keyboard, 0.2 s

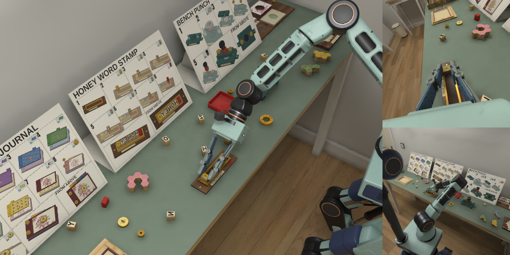R 59 1128 896, -46 61 -64, -81 1 59, 23. Base. Camera 1175, 1 72 69, 100 -1 0

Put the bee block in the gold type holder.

> z17
